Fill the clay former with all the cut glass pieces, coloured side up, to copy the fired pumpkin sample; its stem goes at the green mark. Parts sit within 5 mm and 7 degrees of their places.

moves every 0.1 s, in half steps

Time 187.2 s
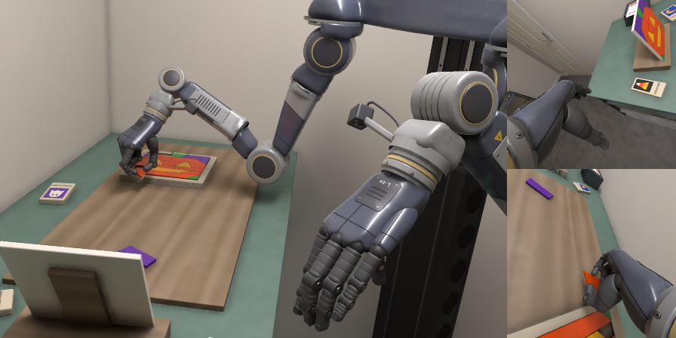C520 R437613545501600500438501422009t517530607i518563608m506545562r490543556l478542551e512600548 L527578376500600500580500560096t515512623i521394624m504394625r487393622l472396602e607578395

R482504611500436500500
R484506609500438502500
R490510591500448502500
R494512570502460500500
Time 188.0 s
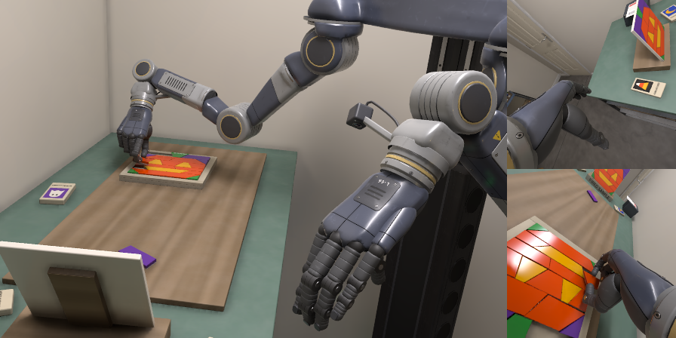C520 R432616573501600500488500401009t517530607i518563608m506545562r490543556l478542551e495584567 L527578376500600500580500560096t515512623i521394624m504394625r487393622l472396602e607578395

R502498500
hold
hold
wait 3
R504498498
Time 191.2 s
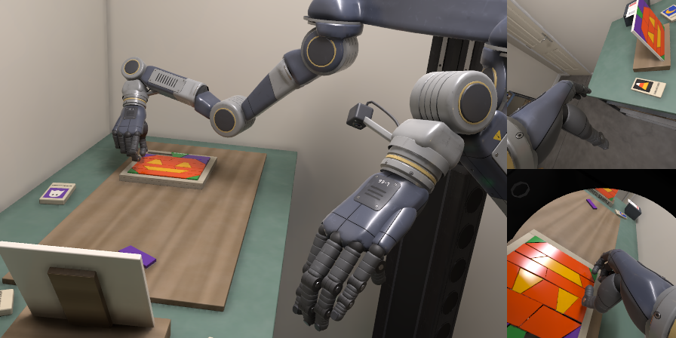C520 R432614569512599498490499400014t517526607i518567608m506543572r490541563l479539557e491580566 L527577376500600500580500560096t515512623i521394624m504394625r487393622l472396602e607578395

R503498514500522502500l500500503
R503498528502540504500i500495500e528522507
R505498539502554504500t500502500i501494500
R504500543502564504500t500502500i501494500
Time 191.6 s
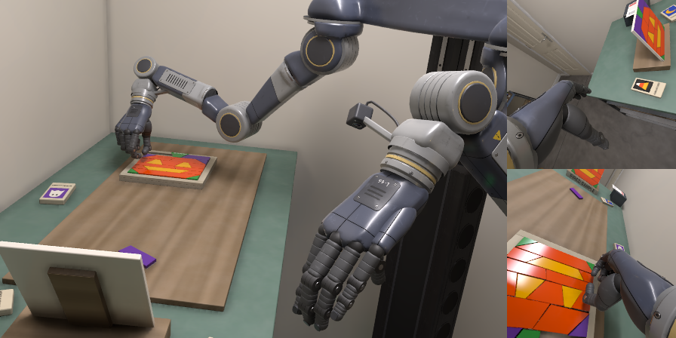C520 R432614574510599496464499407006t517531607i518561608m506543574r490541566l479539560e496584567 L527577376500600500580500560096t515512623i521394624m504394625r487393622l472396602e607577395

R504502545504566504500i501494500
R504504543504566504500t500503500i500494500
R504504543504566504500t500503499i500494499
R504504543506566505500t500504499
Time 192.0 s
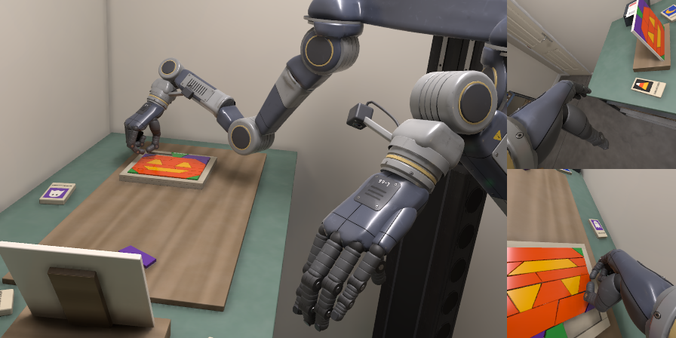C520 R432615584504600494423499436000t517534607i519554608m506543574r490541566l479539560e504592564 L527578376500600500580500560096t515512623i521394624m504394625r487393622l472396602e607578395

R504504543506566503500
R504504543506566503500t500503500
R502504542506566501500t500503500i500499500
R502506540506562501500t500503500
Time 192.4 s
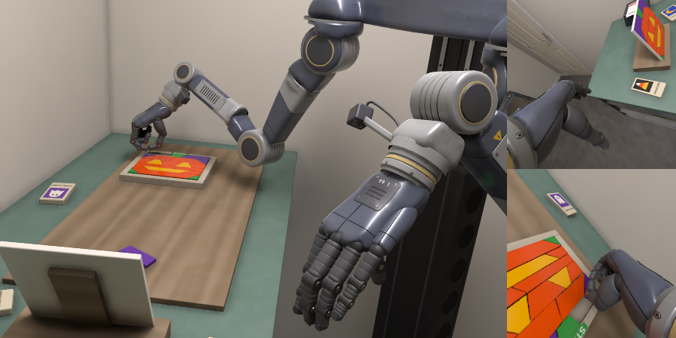C520 R432616594500600497402500482000t517538606i519552608m506543574r490541566l479539560e510597558 L527577376500600500580500560096t515512623i521394624m504394625r487393622l472396602e607577395

R501508532506552501500t500504500
R502510524504540500500t500504500
R503516514502522500500t500501499i500498499
R502518504t501502498i501496498m500500498r500500498l500500498
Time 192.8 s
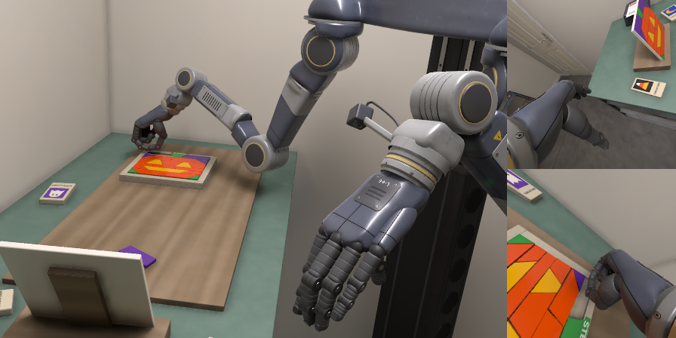C520 R432619599500600500401500512000t517540607i519552608m506543574r490541566l479539560e512599555 L527578376500600500580500560096t515512623i521394624m504394625r487393622l472396602e607577395

R502512500m500500497r500500497
R502504498m500500497l501500497
R501500492t500502499m500500497r500500497
R499498488m500500497l501501498
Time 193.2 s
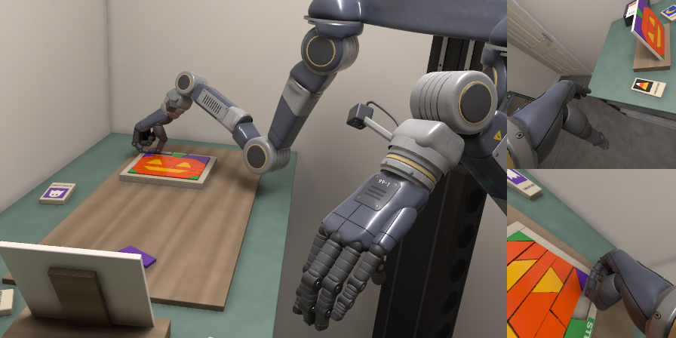C520 R432620599500600500401500512000t518540606i520551608m507543571r490540563l479539557e513599554 L527577376500600500580500560096t515512623i521394624m504394625r487393622l472396602e607578395

R501498492r500501498
R502496496l500501499
R502486502
R502478504t500502499i500498499m500500499
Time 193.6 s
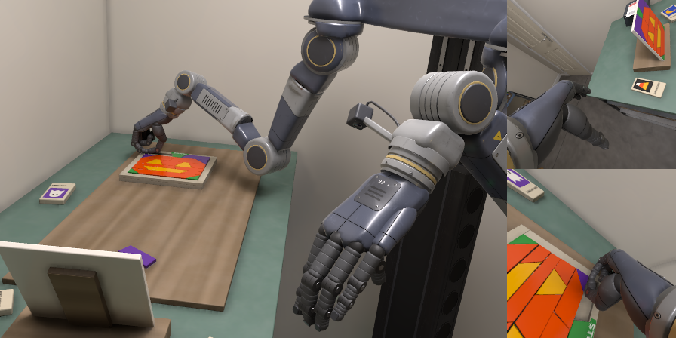C520 R432619597500600500401500512000t517540606i520551608m507543569r490541561l479540555e513599554 L527578376500600500580500560096t515512623i521394624m504394625r487393622l472396602e607578395

R504482504
Ri500499499
hold
Rt501501499
R501498494
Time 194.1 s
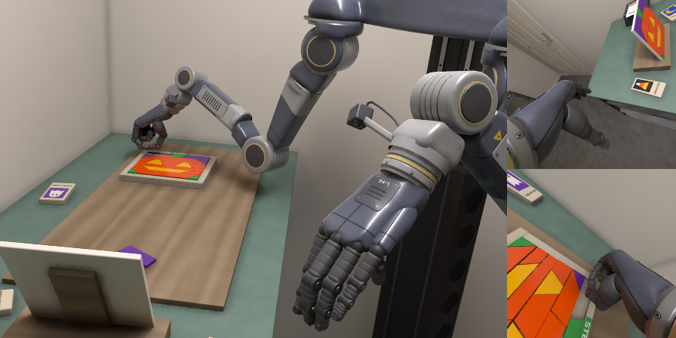C520 R432617598500600500401500512000t517540606i519551608m507543568r490541561l479540555e512599555 L527578376500600500580500560096t515512623i521394624m504394625r487393622l472396602e607578395

R505492466500492500500t500497501i500504500m500500502r500500501l500499501
R510486435500484500500t499490501i498513500m500499503r500499503l500499502
R514486413500480500500t499485500i498519500m500499504r500499505l500499504
R517490399500478500500t500486501i498516500m500499503r500499503l501499503
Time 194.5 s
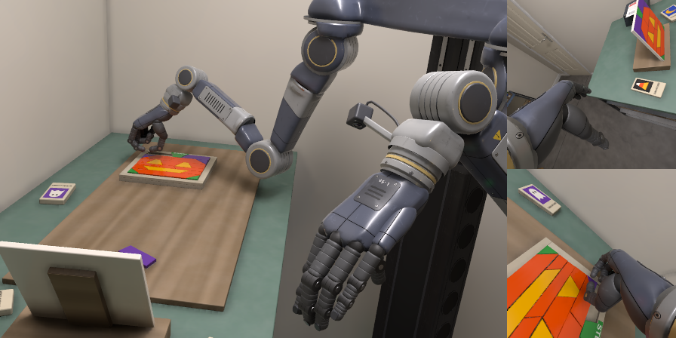C520 R433615586500600500400500502007t517531607i518562608m507543571r490540564l479539557e515601551 L527577376500600500580500560096t515512623i521394624m504394625r487393622l472396602e607577395

R518494393500476500500t500491501m500501503r500500502l500500502
R516494393500476500500t500497500i499502500
R516496393498476500500
R516498393498476500500
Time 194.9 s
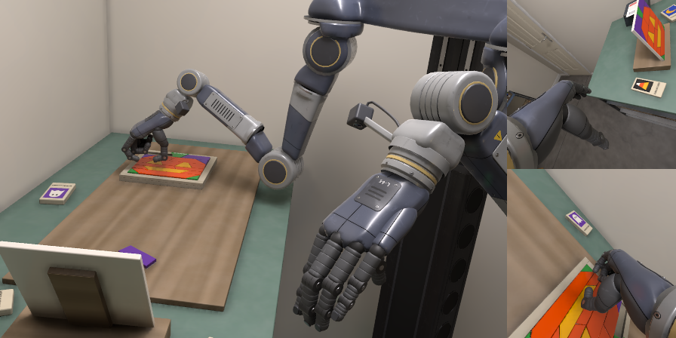C520 R437614562499600501401499484019t517523607i517571608m507543574r490540566l478539559e523604545 L527578376500600500580500560096t515512623i521394624m504394625r487393622l472396602e607577395

R516498393500476498500
R516498393500476498500
R516498395498476500500
R516500395498476500500
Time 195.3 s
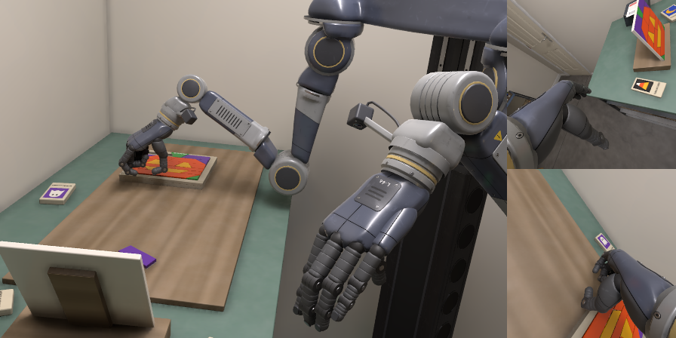C520 R441614538500600501406500466019t517523606i517570608m507544574r490540566l478539559e527605541 L527578376500600500580500560096t515512623i521394624m504394625r487393622l472396602e607577395

R516500395498476500500
R516500395498476500500
R516500395500476500500
R516502395500476500500
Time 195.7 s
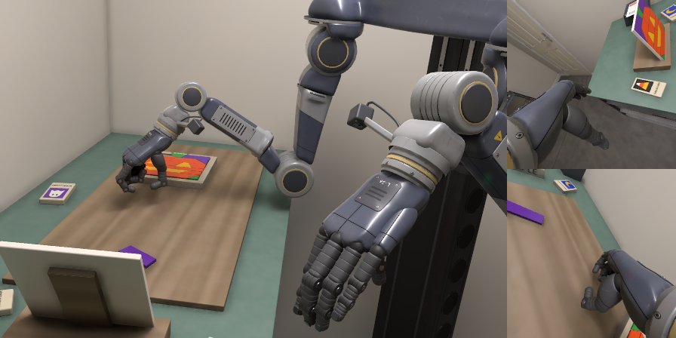C520 R444614515500600501414500450019t517523606i517570608m507544574r490540566l478539559e528606540 L527578376500600500580500560096t515512623i521394624m504394625r487393622l472396602e607578395

R516502395498476500500
R516502395498476500500
R516504395498476502500
R516506395498476502500e470494493
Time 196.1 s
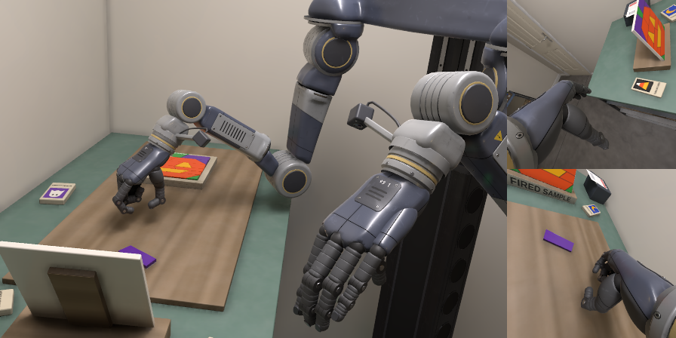C520 R448615491500600500424500435019t517523606i517570608m507544574r490540566l478539559e525605537 L527578376500600500580500560096t515512623i521394624m504394625r487393622l472396602e607578395

R516506395500476500500
R513510399500478500500
R512514417498482500500
R509516443498486500500
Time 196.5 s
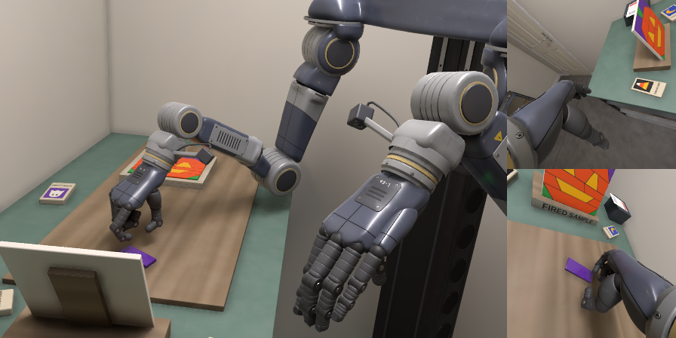C520 R451617469500600501436501423019t517523606i517570608m507544574r490540566l478539559e517603534 L527578375500600500580500560096t515512623i521394624m504394625r487393622l472396602e607578395

R507510472
R503502492
hold
hold
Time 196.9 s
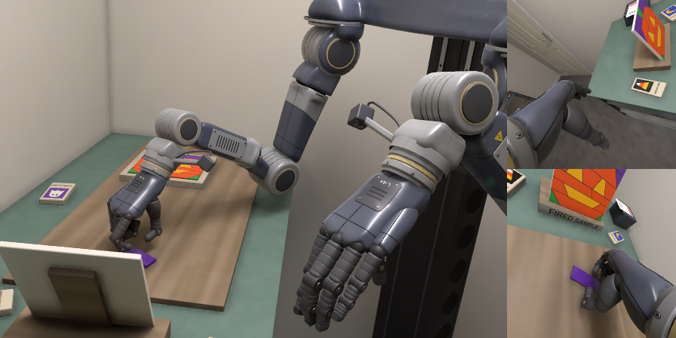C520 R451619465500600500438500421019t517523606i517570608m507544574r490540566l478539559e517603533 L527577376500600500580500560096t515512623i521394624m504394625r487393622l472396602e607578395

hold
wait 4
R502498504
hold
R500500504
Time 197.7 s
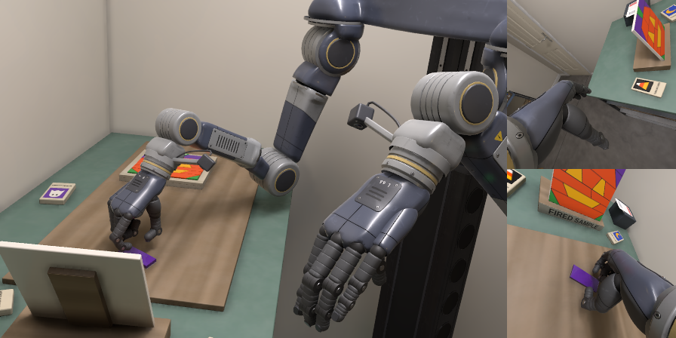C520 R451619466500600500438500421019t517523606i517570608m507544574r490540566l478539559e517603533 L527578376500600500580500560096t515512623i521394624m504394625r487393622l472396602e607578395

hold
hold
R505508492
R507520485500498500500
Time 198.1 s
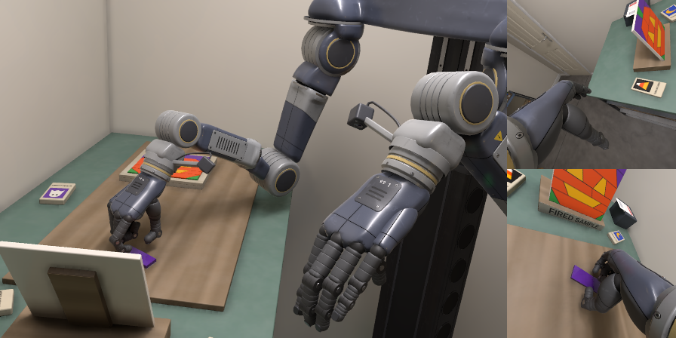C520 R452620464500600500438500421019t517523606i517570608m507544574r490540566l478539559e517603533 L527578376500600500580500560096t515512623i521394624m504394625r487393622l472396602e607578395

R507522487
R505518494
R502510500
R502504502
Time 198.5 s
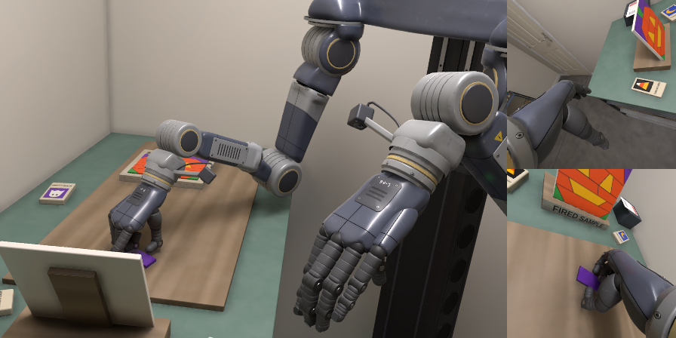C520 R452624463500600500439500421019t517523606i517570608m507544574r490540566l478539559e518603533 L527578375500600500580500560096t515512623i521394624m504394625r487393622l472396602e607578395

hold
hold
Rt500504500i500496500
Rt501505500i501495500
Ri501495500
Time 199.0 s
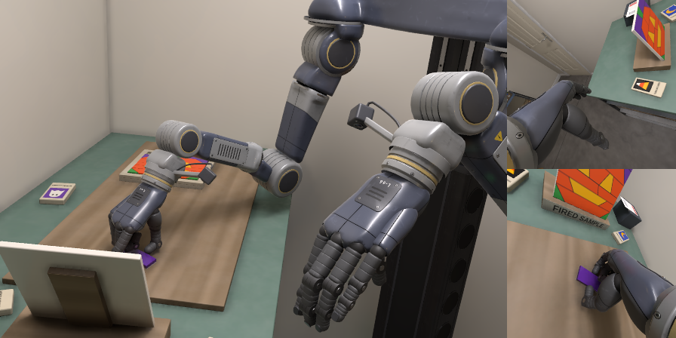C520 R452624463500600500439500421014t517526607i517567608m507544574r490540566l478539559e518603533 L527578376500600500580500560096t515512623i521394624m504394625r487393622l472396602e607578395

Ri500495500
Rt500500499i500498499
Rt500502498i501496498m500500498r500500498l501500498
R502498502i501497498m500500497r500500497
R502492502t500505499i501495499m500500497l501500497
R502486500i501494498m500500497r500500497
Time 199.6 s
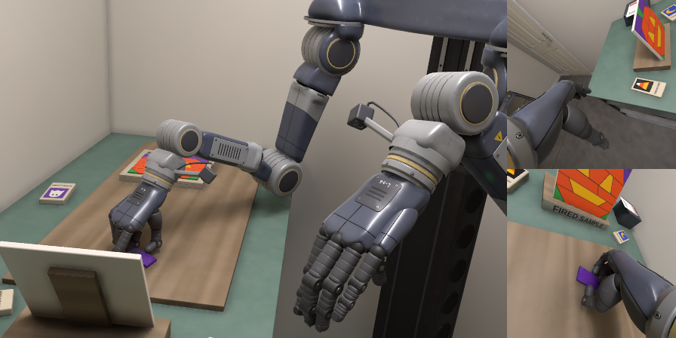C520 R452623463500600500439500421014t518526606i518566608m507544571r490540563l479539557e518603533 L527578376500600500580500560096t515512623i521394624m504394625r487393622l472396602e607578395

R500474500t500505498m500500497r500500497l500500498
R499464508t500507498i501492497m500500497l500500498
R499462538500496500500t500507497m500500497r500500497l500500498
R497468574500492500500
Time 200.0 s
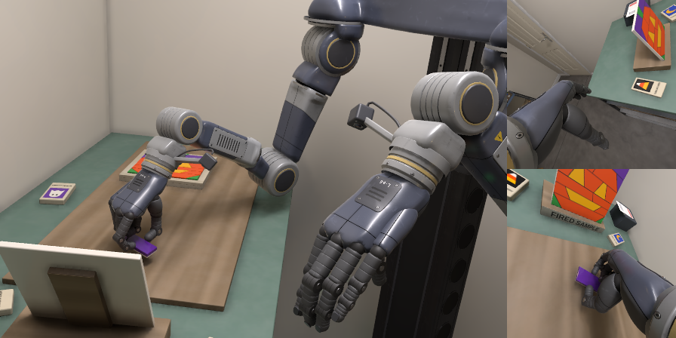C520 R452617466500600500440500420014t517526607i518566608m507544568r490540560l479539555e516603533 L527578375500600500580500560096t515512623i521394624m504394625r487393622l472396602e607578395

R495476604498488500500m500500497r500501497l500501498
R493484620500486500500
R493490626500486500500
R493492626500486500500m500501498r499501498l500501498
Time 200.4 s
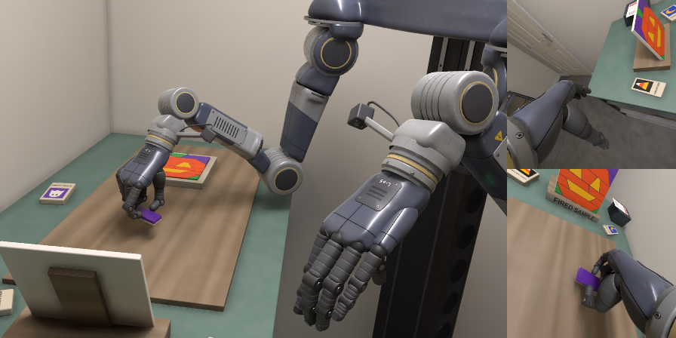C520 R450613490499600500448499415014t517526607i517566609m507544565r490541558l479540553e521604539 L527577376500600500580500560096t515512623i521394624m504394625r487393622l472396602e607578395

R492494628500486498500
R492496628500486498500
R492496628502486498500r500502499l500501499
R492496628502486500500
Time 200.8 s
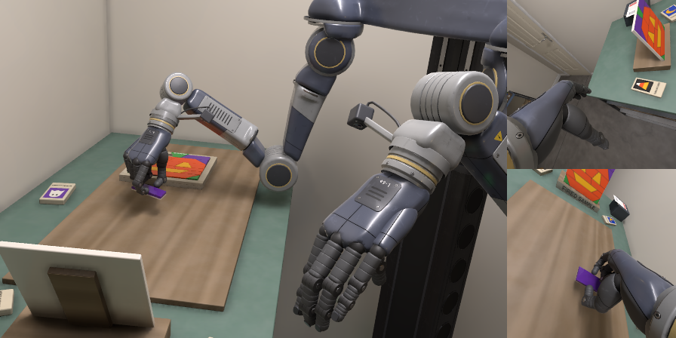C520 R448612518500600500457500410014t517526607i517566609m507545563r490542556l478541551e519603544 L527578376500600500580500560096t515512623i521394624m504394625r487393622l472396602e607578395

R493498626500486500500
R493498626500486500500
R493498626502486498500
R493500626502486498500e465472557
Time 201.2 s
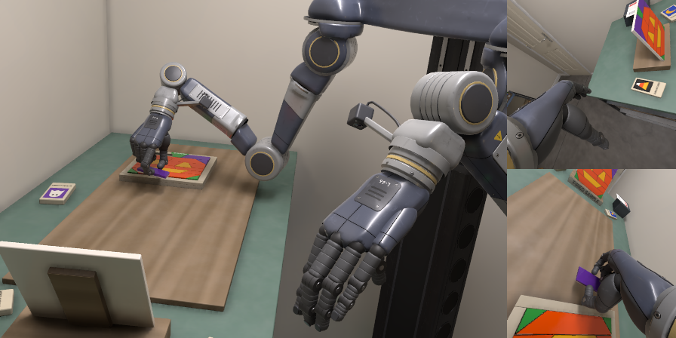C520 R446612545500600500467500406014t517526607i517566609m507545563r490543556l478542550e512600552 L527578376500600500580500560096t515512623i521394624m504394625r487393622l472396602e607578395

R493500624500486500500e473466572
R493500624500486500500e482460587
R495502626502486500500e484454589
R495504626502486500500e483448581
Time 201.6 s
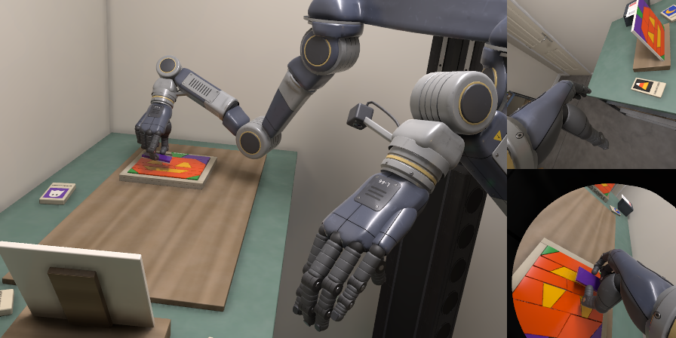C520 R444612573500600500477500403014t517526607i517566609m507545563r490543556l478542550e507591569 L527578376500600500580500560096t515512623i521394624m504394625r487393622l472396602e607578395

R493506624500486500500e477438572
R493508618500488500500
R495510598502490502500
R498512570502492502500
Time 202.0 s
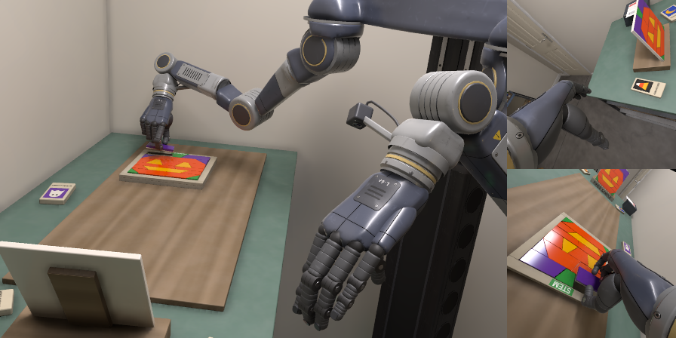C520 R442614598500600499487499401014t517526607i517566609m507545563r490543556l478542550e502577584 L527577376500600500580500560096t515512623i521394624m504394625r487393622l472396602e607578395

R501508536
R503502510502498500500
hold
hold
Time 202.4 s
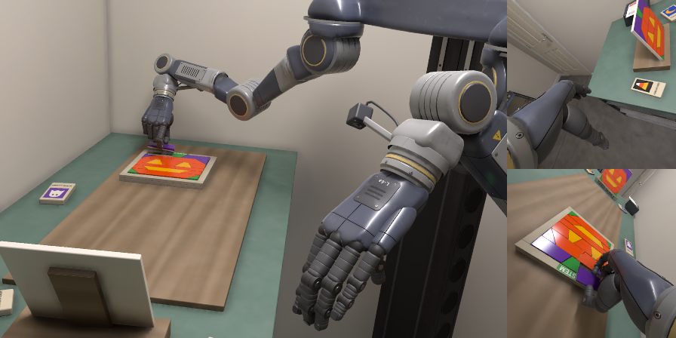C520 R441616603500600500489499401014t517526607i517566609m507545563r490543556l478542550e500573586 L527578376500600500580500560096t515512623i521394624m504394625r487393622l472396602e607578395

hold
hold
hold
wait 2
R502496496
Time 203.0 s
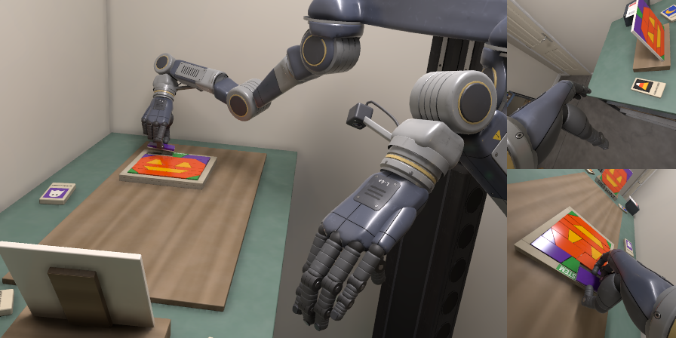C520 R441616603500600500489500401014t517526607i517566609m507545563r490543556l478542550e500573586 L527577376500600500580500560096t515512623i521394624m504394625r487393622l472396602e607578395

hold
hold
hold
R501500492498500496500
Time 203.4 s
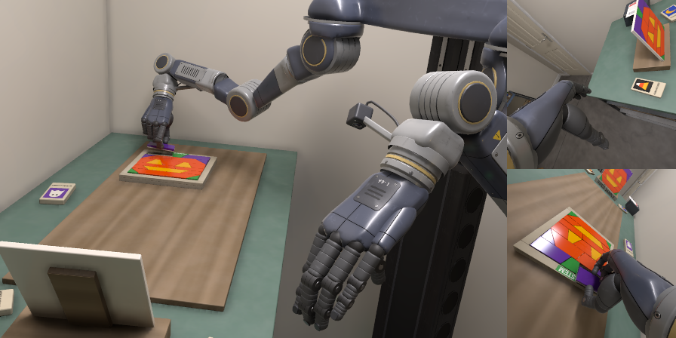C520 R441616602500600500489500401014t517526607i517566609m507545563r490543556l478542550e500574586 L527577376500600500580500560096t515512623i521394624m504394625r487393622l472396602e607578395

R498502482499500492500
R498504480499500492500
R500504482497500494500
R499504488
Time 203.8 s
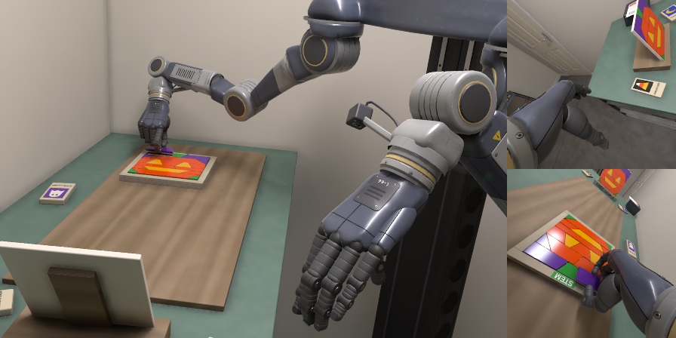C520 R441617598506600498489498401014t517526607i517566609m507545563r490543556l478542550e499573584 L527578376500600500580500560096t515512623i521394624m504394625r487393622l472396602e607578395

R501502494498502498500
R502508498
R502512498500500500500
R502508498
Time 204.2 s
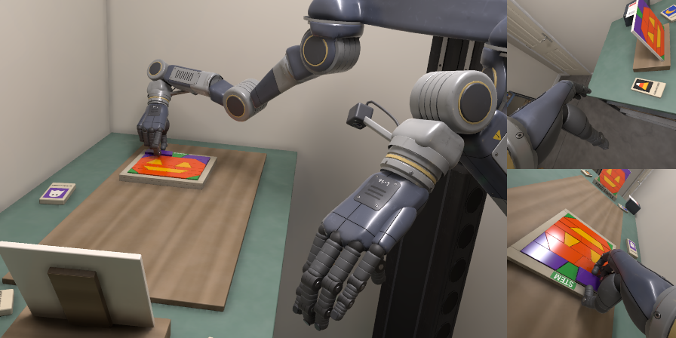C520 R441619598507600497488498401014t517526607i517566609m507545563r490543556l478542550e498573584 L527577376500600500580500560096t515512623i521394624m504394625r487393622l472396602e607578395

hold
hold
Rt500505498i501494497
R502494500t500502499i500498499
R502484500t500499500i500501500
